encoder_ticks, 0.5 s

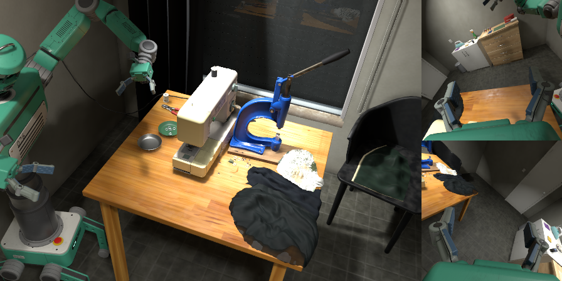R joints 158 91 77 137 80 76 26, 388 -426 474, 95 6 -32, 17 -94 31, 116. L joints 143 41 35 104 30 -52 65, 478 122 382, -3 -96 -26, -97 9 -21, 116. Torso joints 224. Base. Camera 823 -1072 1232, -3 75 -66, 100 9 5
3851,3081,2922,3607,2962,2917,2345,116,3680,2518,2449,3229,2393,1458,2791,116,224,0,0,2048

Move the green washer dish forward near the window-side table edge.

3851,3085,2922,3606,2962,2917,2342,116,3680,2515,2450,3230,2394,1460,2791,116,224,16,146,1973
